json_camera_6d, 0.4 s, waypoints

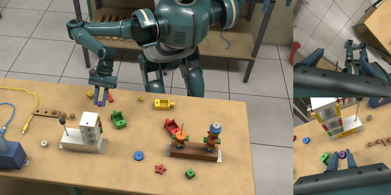R -200 22 1321, -17 97 17, -97 -20 17, 24. L 561 -395 1335, 0 66 75, -93 27 -24, 110. Base. Camera 1114, 0 -66 -75
{"right": {"position": [-0.200, 0.022, 1.321], "rotation": [-0.197, 0.138, -0.971, -0.965, -0.202, 0.167], "gripper": 0.024}, "left": {"position": [0.561, -0.395, 1.335], "rotation": [0.360, 0.699, -0.618, -0.933, 0.270, -0.238], "gripper": 0.110}, "base": [0.000, 0.000, 0.000]}

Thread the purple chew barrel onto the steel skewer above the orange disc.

{"right": {"position": [-0.110, 0.025, 1.278], "rotation": [-0.169, 0.134, -0.977, -0.974, -0.175, 0.144], "gripper": 0.020}, "left": {"position": [0.561, -0.395, 1.335], "rotation": [0.360, 0.699, -0.618, -0.933, 0.269, -0.239], "gripper": 0.110}, "base": [0.000, 0.000, 0.000]}
